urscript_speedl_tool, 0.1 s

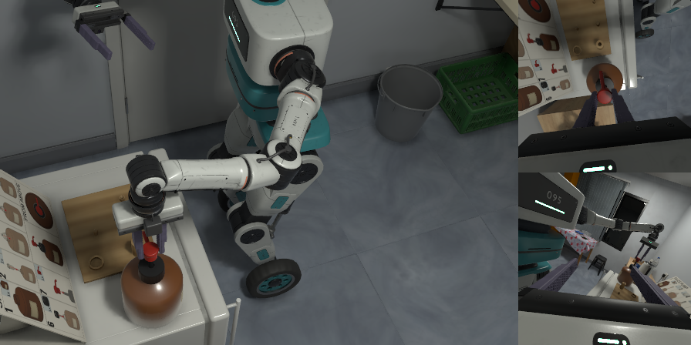R -213 1249 1327, 66 7 -75, -70 -30 -65, 128. L -105 1270 747, 0 100 0, 93 0 36, 33. Base. Camera 1522, 8 79 60, 100 -10 0

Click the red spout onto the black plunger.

speedl(in_tool([0.000, 0.000, 0.000, 0.00, 0.00, 0.00]), a=5) # right
rq_move(0) # right
speedl(in_tool([0.000, -0.001, 0.057, 0.00, 0.00, 0.00]), a=5) # left
rq_move(208) # left
set_base([0.000, 0.000, 0.00])
